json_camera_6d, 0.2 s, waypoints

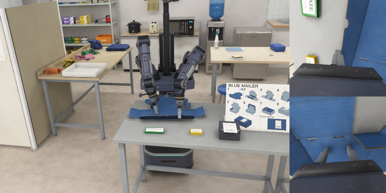R 90 103 2047, 27 89 36, 6 -39 92, 60. L 237 136 1863, 3 98 18, 8 -18 98, 0. Base. Camera 912, -5 -92 -39
{"right": {"position": [0.090, 0.103, 2.047], "rotation": [-0.962, 0.220, 0.162, 0.064, -0.394, 0.917], "gripper": 0.060}, "left": {"position": [0.237, 0.136, 1.863], "rotation": [-0.997, 0.016, 0.081, 0.077, -0.185, 0.980], "gripper": 0.000}, "base": [0.000, 0.000, 0.000]}

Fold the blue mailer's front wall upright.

{"right": {"position": [0.091, 0.112, 2.050], "rotation": [-0.961, 0.222, 0.164, 0.064, -0.398, 0.915], "gripper": 0.060}, "left": {"position": [0.238, 0.113, 1.879], "rotation": [-0.997, 0.015, 0.081, 0.076, -0.222, 0.972], "gripper": 0.000}, "base": [0.000, 0.000, 0.000]}
